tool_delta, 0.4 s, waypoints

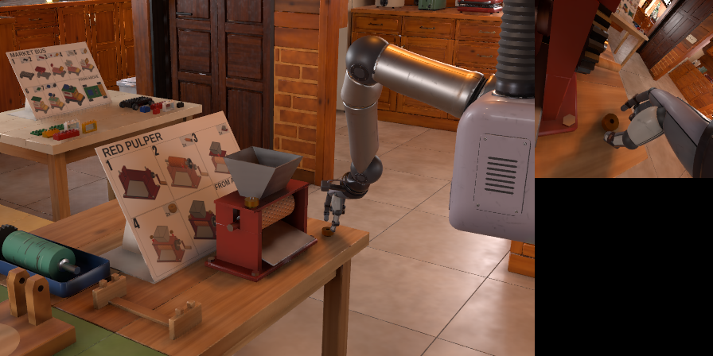R 153 621 1536, -20 98 1, -19 -5 98, 29, tips 13 11 104, 13 68 105, 6 37 62, -8 34 55. Base. Camera 656, 0 32 95, 100 -1 0

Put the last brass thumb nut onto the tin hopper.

R500500521500500500499t500500500i500500500m500500500r500500500 B500500500
